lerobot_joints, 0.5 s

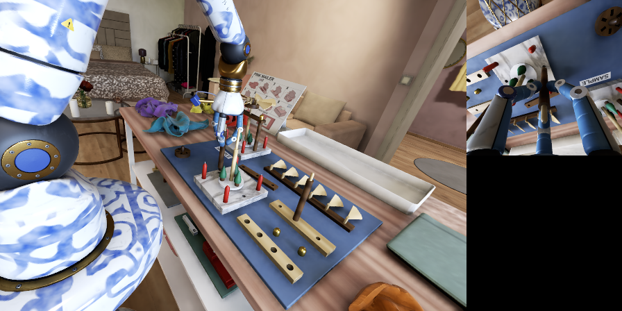R joints -16 20 6 109 -3 51 -17, 457 154 147, 1 0 -100, 76 65 0, 9, tips 0 -13 146, 11 6 146, -11 6 146. Torso joints 527. Base. Camera 129 -324 408, 54 70 -47, 82 -55 14
{"j1.pos": -16.4, "j2.pos": 19.9, "j3.pos": 5.7, "j4.pos": 108.6, "j5.pos": -2.6, "j6.pos": 51.3, "j7.pos": -17.0, "grip.pos": 6, "thumb_x.pos": 0.0, "thumb_y.pos": -12.6, "thumb_z.pos": 145.8, "index_x.pos": 10.9, "index_y.pos": 6.3, "index_z.pos": 146.0, "middle_x.pos": -10.9, "middle_y.pos": 6.1, "middle_z.pos": 146.1, "t1.pos": 526.7, "forward.pos": 0.0, "left.pos": 0.0, "turn_left.pos": 0.0}

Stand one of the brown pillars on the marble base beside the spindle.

{"j1.pos": -16.5, "j2.pos": 20.8, "j3.pos": 5.7, "j4.pos": 109.4, "j5.pos": -2.8, "j6.pos": 49.6, "j7.pos": -16.8, "grip.pos": 0, "thumb_x.pos": 0.0, "thumb_y.pos": 4.1, "thumb_z.pos": 136.0, "index_x.pos": -11.5, "index_y.pos": -6.7, "index_z.pos": 129.3, "middle_x.pos": 11.7, "middle_y.pos": -6.8, "middle_z.pos": 129.3, "t1.pos": 526.7, "forward.pos": 0.0, "left.pos": 0.0, "turn_left.pos": 0.0}
